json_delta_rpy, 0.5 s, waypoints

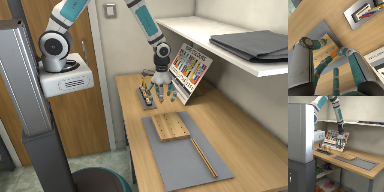R 488 -133 127, 0 -1 -100, 97 -26 0, 94, tips 0 -54 147, 16 -6 146, 33 45 147, -32 45 146, -18 -4 147. Base. Camera 23 -912 630, 37 80 -48, 90 -44 -4

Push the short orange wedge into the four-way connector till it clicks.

{"arm": {"position": {"x": -7.4, "y": 119.2, "z": 20.5}, "rotation": {"roll": 0.4, "pitch": 0.1, "yaw": 0.0}, "thumb": {"thumb_x": 0.0, "thumb_y": 0.2, "thumb_z": 0.0}, "index": {"index_x": -7.7, "index_y": 1.0, "index_z": -3.2}, "middle": {"middle_x": -0.5, "middle_y": -0.1, "middle_z": -0.2}, "ring": {"ring_x": -0.1, "ring_y": 0.2, "ring_z": 0.2}, "little": {"little_x": 8.1, "little_y": 1.0, "little_z": -3.8}}}
